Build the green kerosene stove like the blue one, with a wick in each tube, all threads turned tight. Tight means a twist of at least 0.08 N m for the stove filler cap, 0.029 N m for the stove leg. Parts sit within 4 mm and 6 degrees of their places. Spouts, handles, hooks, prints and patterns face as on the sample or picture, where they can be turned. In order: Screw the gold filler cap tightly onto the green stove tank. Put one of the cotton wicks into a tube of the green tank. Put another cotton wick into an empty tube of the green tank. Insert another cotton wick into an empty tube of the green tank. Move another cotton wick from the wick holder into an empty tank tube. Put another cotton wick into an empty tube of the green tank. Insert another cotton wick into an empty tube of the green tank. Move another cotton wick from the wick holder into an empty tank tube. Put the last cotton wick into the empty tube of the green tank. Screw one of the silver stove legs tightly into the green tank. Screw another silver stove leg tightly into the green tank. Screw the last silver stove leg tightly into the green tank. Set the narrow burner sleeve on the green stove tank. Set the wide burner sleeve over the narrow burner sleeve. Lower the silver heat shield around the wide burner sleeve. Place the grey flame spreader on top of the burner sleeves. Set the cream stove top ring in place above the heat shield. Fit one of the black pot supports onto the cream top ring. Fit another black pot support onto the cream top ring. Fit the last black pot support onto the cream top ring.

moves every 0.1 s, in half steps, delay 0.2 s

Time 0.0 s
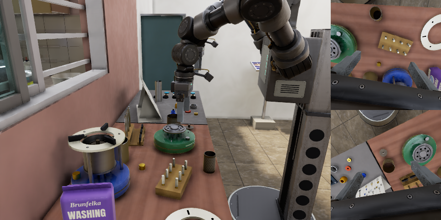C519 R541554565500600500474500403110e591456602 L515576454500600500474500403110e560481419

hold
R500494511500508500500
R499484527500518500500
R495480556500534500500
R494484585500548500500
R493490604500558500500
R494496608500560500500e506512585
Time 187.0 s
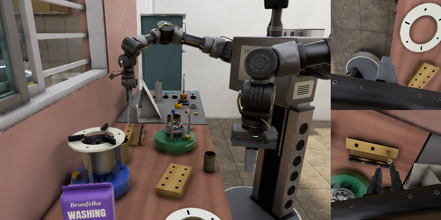C519 R449594559500600500452500587019e496504594 L557596396500600500402500520000e612507379

hold
hold
hold
hold
R498514501
R498530501
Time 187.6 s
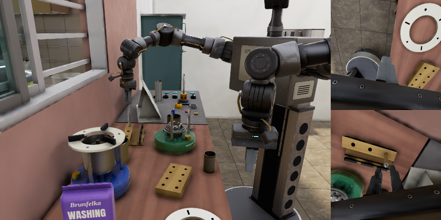C519 R448596560500600500448499585019e496507594 L558596396500600500402500520000e612507379

R500542500499500498500
R500546500
R500544500e494538506
R500536500e495534503
R500522500e498520504
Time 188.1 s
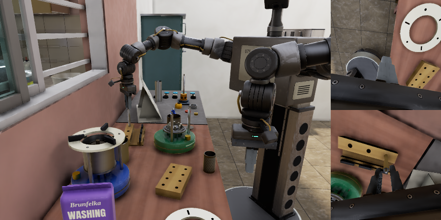C519 R448604560500600500448500585019e495512594 L558596396500600500402500520000e612507379

R500510500500500500490
R501504502
hold
hold
hold
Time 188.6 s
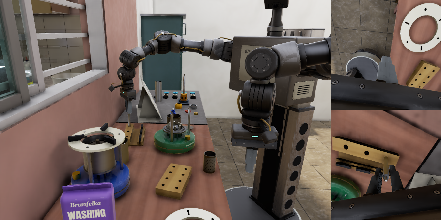C519 R448609560501600500448500585019e494517594 L558596396500600500402500520000e612507379

hold
R500496500
R500486500
R500470500
R500454500
R505444497500494500500
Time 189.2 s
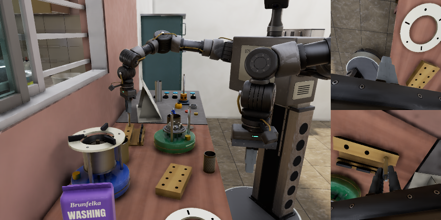C519 R448608560500600500448500585012e494516594 L557596396500600500402500520000e612507379

R522448487500464500500
R542462477500432500500
R559472470500408500500
R567478465500398500500
R573484462500396500500
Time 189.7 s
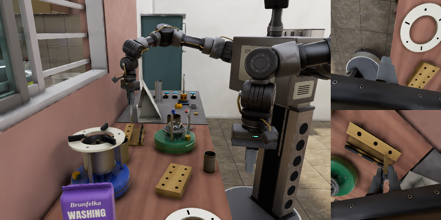C519 R453596557500600500423500564012e496508596 L558596396500600500402500520000e612507379

R573486459499396498500
R572486460499398498500e506480499
R572486460500396500500
R573488462500396500500
R574488461502394499500
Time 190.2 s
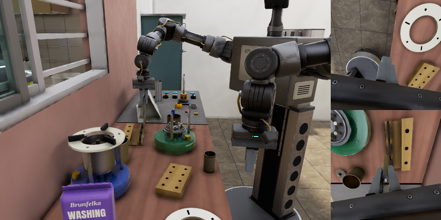C519 R472592547500600500403500475012e498500598 L558596396500600500402500520000e612507379

R572490460502398499500
R570494461499400498500
R559500470499412498500
R545506478500430500500
R527510486500462500500e501496478
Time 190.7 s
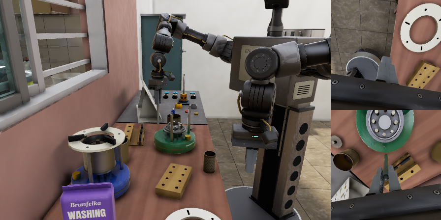C519 R491590536500600500463500407012e500494592 L558596396500600500402500520000e612507379

R514514492499486498500
hold
R500504500
hold
hold
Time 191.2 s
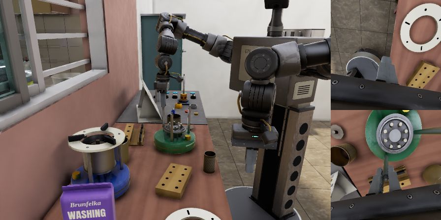C519 R496592534500600500487500401012e500494588 L558596396500600500402500520000e612507379

R500510500
R501522502
R501522502
R500514500
R500508500
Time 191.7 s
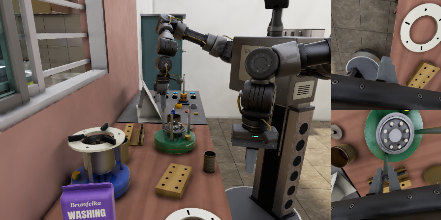C519 R496595534500600500486500401012e499495588 L558596396500600500402500520000e612507379

R500506500
R500504500
hold
hold
R500502500500548500500
R500502500500596500500
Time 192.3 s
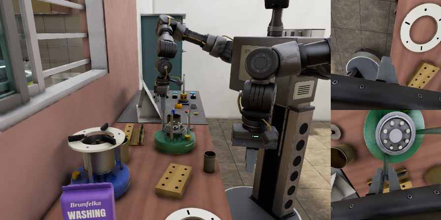C519 R496597534500600500486500401012e498497588 L558596396500600500402500520000e612507379

R501502502500618500500e497510502
R501502502500618500500
R503502501500620500500
R503502501500620500500
R503502501500618500500e497512502
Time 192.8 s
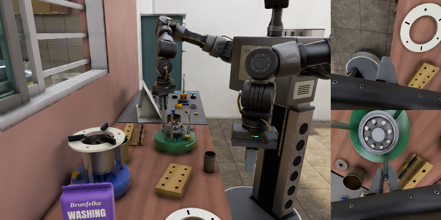C519 R496597534500600500422500437012e498499588 L558596396500600500402500520000e612507379

R503502501500620500500
R503502501499620498500
R503502501499620498500e498512504
R504502500499620498500
R504502500500618500500
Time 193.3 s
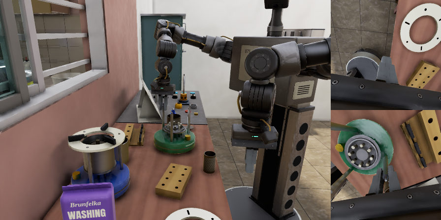C519 R496597534500600500408500540012e497503589 L557596396500600500402500520000e612507379

R503502498499618498500
R503502498499620498500e497512502
R503502498500620500500e499500498
R503502498500618500500e502490496
R503502498499620498500
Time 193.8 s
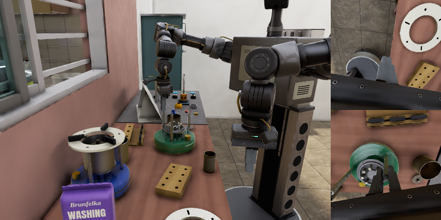C519 R495597534500600500492500600012e496505590 L557596396500600500402500520000e612507379

R503502498499620498500e498506501
R503502498499620498500
R501502497500620500500e500500496
R501502497500620500500e502492496
R501502497498620501500
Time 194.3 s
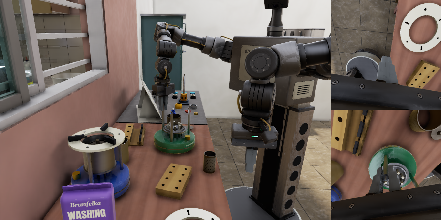C519 R496597534500600500584500554012e496505590 L557596396500600500402500520000e612507379

R501500497498620501500e499504503
R501498497498620501500
R499496498498620501500
R499496498498612501500e503490501
R499494498498570501500
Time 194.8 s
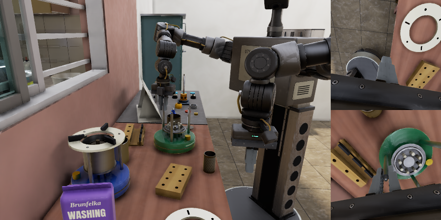C519 R496597534500600500587500451012e496505590 L558596396500600500402500520000e612507379

R499494498498528501500
hold
hold
R500498500500500500500
hold
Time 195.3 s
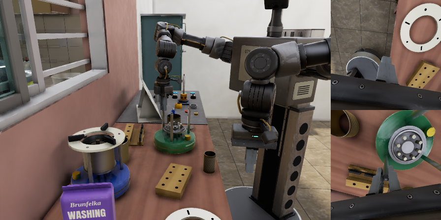C519 R496597534500600500550500413012e496505590 L557596396500600500402500520000e612507379

hold
hold
R500500500
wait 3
R500500500500500500510
R500500500500500500507
hold
hold
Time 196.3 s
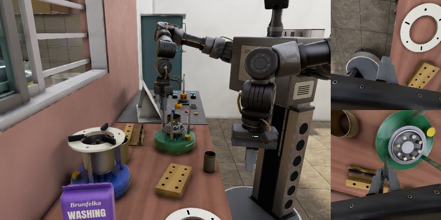C519 R496597534500600500550500413019e496505590 L558596396500600500402500520000e612507379

hold
R500500500500468500500
R502500499500422500500
R502498499500390500500e502490496
R502498499500380500500
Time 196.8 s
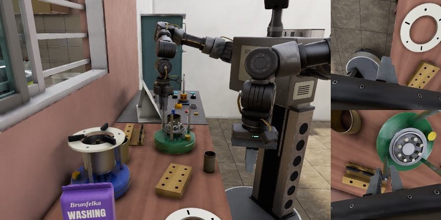C519 R496597534500600500563500423019e496505590 L558596396500600500402500520000e612507379

R500500500500378500500e504484495
R501500502500378500500
R501500502500376500500
R500500500500378500500e504486495
R500500500500378500500
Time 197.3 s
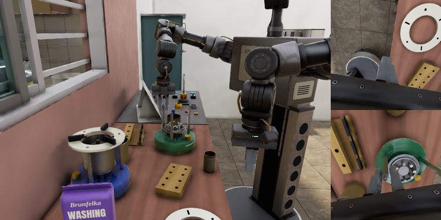C519 R496597534500600500598500520019e497502589 L558596396500600500402500520000e612507379

R500498500500378500500
R500500500500376500500e504486495
R500500500500378500500
R500500500500378500500
R500498500498378501500
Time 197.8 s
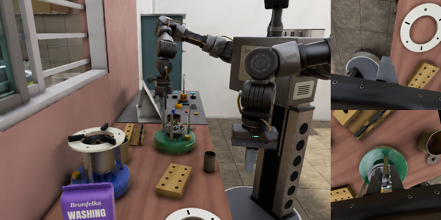C519 R496597534500600500526500597019e498499588 L558596396500600500402500520000e612507379

R500500500498376501500e500500504
R501500502500376500500
R501500502500378500500
R500498500500378500500
R500500500500378500500e498506501
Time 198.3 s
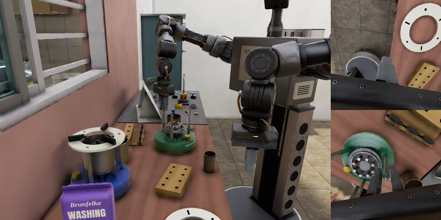C519 R496597534500600500425500566019e498497587 L558596396500600500402500520000e612507379

R500500500500378500500
R500500500500378500500
R500500500500378500500
R500500500500378500500e498506504
R500500500500376500500
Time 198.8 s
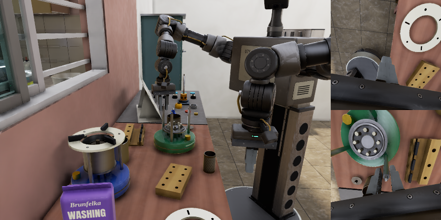C519 R496597534500600500407500463019e498497587 L557596396500600500402500520000e612507379

R500500500500378500500
R500500500500380500491
R500498500500408500500
R500498500500454500500
hold
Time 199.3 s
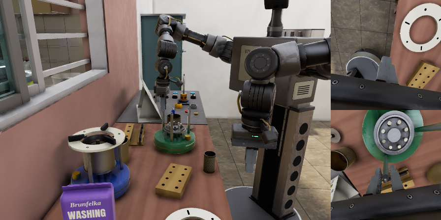C519 R496597534500600500490500401017e499496587 L558596396500600500402500520000e612507379

hold
R500500500500532500497
R500500500500580500500
R500500500500612500500e497508507
R500500500500622500500
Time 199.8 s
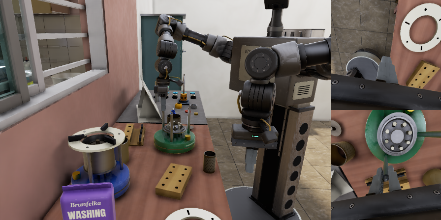C519 R496597534500600500485500401012e499496587 L558596396500600500402500520000e612507379

R500500500500622500500
R500500500500622500500
R501500502500624500500e497510507
R501500502500622500500
R501500502500622500500
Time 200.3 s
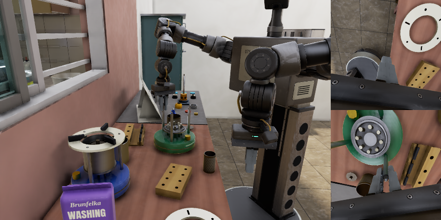C519 R496597534500600500405500468012e497500588 L558596396500600500402500520000e612507379

R503500501500624500500
R503500501500624500500e497510502
R503500501500622500500
R503500501500620500500
R503500501499622498500e498512504
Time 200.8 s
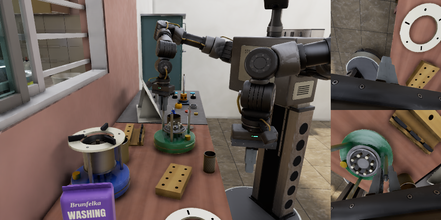C519 R495597534500600500430500571012e496503589 L557596396500600500402500520000e612507379

R503500501499622498500
R504500500500622500500e500498500
R503500498500622500500e502488496
R503500498500624500500
R503500498500624500500
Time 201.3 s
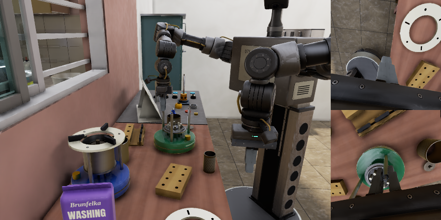C519 R495597534500600500532500595012e496505590 L557596396500600500402500520000e612507379

R503500498500622500500e498508504
R503500498500622500500e502492499
R503500498500620500500e503484498
R502500499500622500500
R501500497500622500500
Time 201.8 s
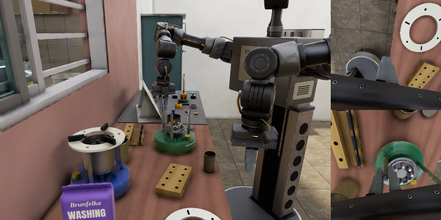C519 R496597534500600500599500513012e496505590 L557596396500600500402500520000e612507379

R501500497500624500500e496512505
R501500497498622501500
R501500497498592501500
R501500497500542500500
hold
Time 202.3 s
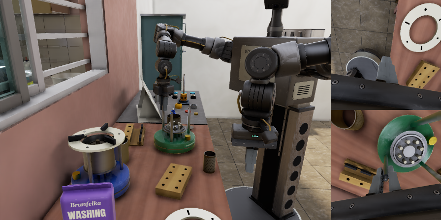C519 R496597534500600500557500418012e496507590 L558596396500600500402500520000e612507379

R502500499500500500500
hold
R499500498500500500507
hold
hold
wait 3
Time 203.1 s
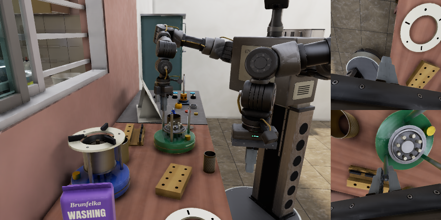C519 R496597534500600500548500412012e495508590 L558596396500600500402500520000e612507379

R500500500500498500500
R501500502500468500500e503488501
R501500502500422500500
R500498500500388500500
R502498499500380500500
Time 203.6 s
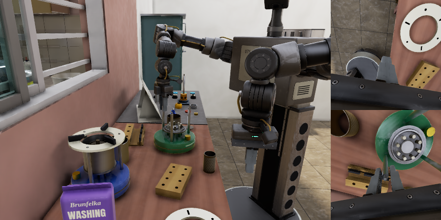C519 R496597534500600500555500417019e496507590 L558596396500600500402500520000e612507379

R500500500500378500500e503486498
R500500500500378500500
R500500500500376500500
R501500502500378500500e504486495
R500500500500378500500
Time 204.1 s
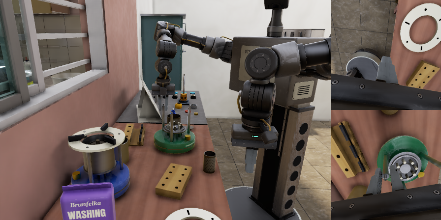C519 R496597534500600500600500508019e496504590 L558596396500600500402500520000e612507379

R500498500500380500500
R500500500500378500500e504486495
R500500500500376500500
R500500500500376500500
R501500502500378500500e504486495
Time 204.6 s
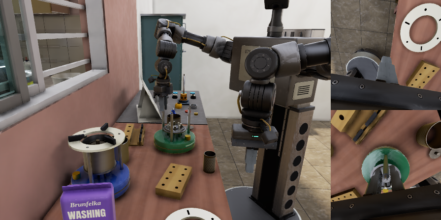C519 R496597534500600500538500592019e497501589 L558596396500600500402500520000e612507379

R501500502498378501500
R500498500498378501500
R500500500500378500500
R500500500500378500500e500502500
R500500500500378500500
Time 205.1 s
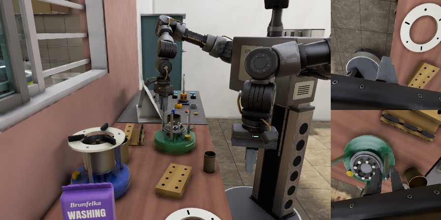C519 R496597534500600500434500575019e498497588 L558596396500600500402500520000e612507379

R500500500500378500500
R500500500500378500500
R500500500500378500500e498504504
R500498500500376500500
R500500500500378500500
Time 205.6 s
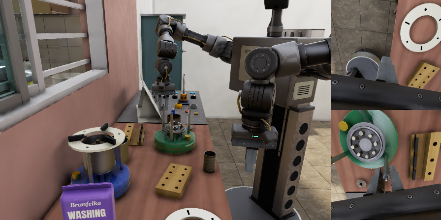C519 R496597534500600500403500475019e499497587 L558596396500600500402500520000e612507379

R500500500500380500500
R500500500500378500491
R501500502500408500500
R501500502500456500500
R500498500500488500500
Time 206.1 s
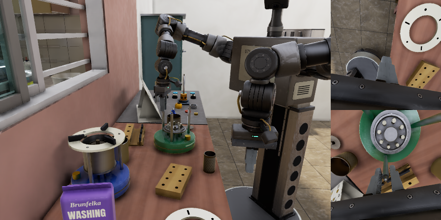C519 R496597534500600500479500402019e499496587 L558596396500600500402500520000e612507379

hold
R500498500500532500500
R500498500500580500497e499504503
R500498500500612500500
R500498500500620500500
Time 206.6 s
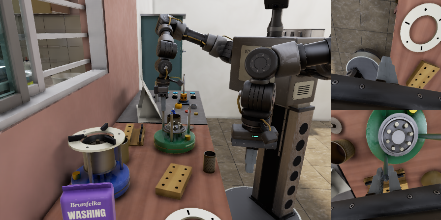C519 R496597534500600500491500400013e499496587 L558596396500600500402500520000e612507379

R500498500500622500500
R500498500500622500500e496510505
R501498502500624500500
R501498502500622500500
R501498502500622500500e498510504
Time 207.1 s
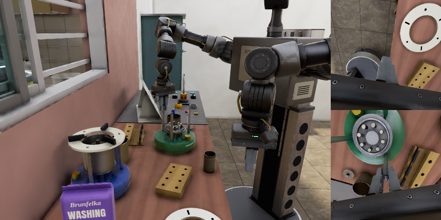C519 R496597534500600500408500460013e498499588 L557596396500600500402500520000e612507379

R503498501500622500500
R503498501500622500500
R503498501500624500500e497512502
R503498501500622500500
R503498501500622500500
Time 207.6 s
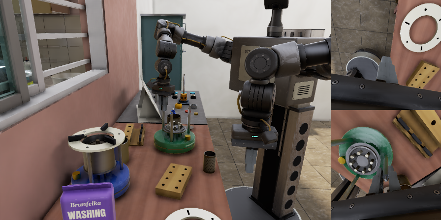C519 R495597534500600500423500564013e497502589 L557596396500600500402500520000e612507379

R503498501500624500500e498510504
R504498500500622500500
R503498498500622500500e500500500
R503498498500622500500e502488496
R503498498500622500500
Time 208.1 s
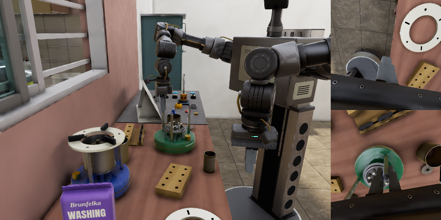C519 R495597534500600500524500597013e496506590 L557596396500600500402500520000e612507379

R503498498500622500500e498504501
R503500498500622500500
R502498496500622500500e501496497
R501498497500622500500e503484498
R501498497500624500500
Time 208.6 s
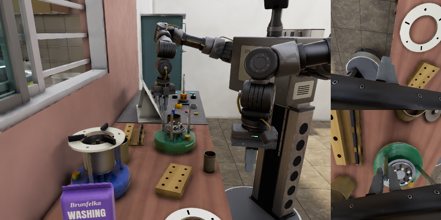C519 R496597534500600500597500522013e496506590 L557596396500600500402500520000e612507379

R501498497500622500500
R501498497498622501500e498508504
R501498497500592500500
R501498497500544500500
hold
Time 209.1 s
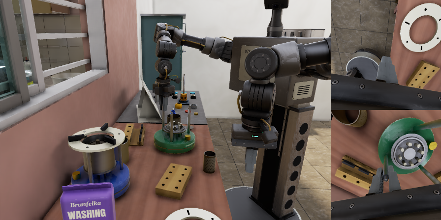C519 R496597534500600500563500422013e496506590 L557596396500600500402500520000e612507379

hold
R499498498500498500507
hold
hold
hold
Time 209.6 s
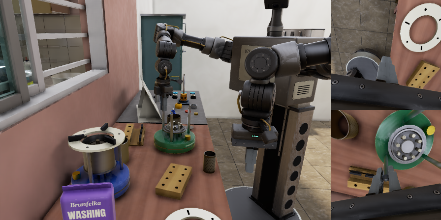C519 R496597534500600500547500412013e496506590 L558596396500600500402500520000e612507379

hold
R501500502500468500500
R501500502500420500500
R500500500500388500500e503488498
R502500499500380500500
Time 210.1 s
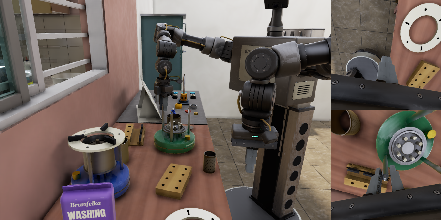C519 R496597534500600500561500420020e496506590 L558596396500600500402500520000e612507379

R500500500500378500500e504486495
R500500500500376500500
R500500500500378500500
R501500502500378500500e504486495
R500500500500378500500
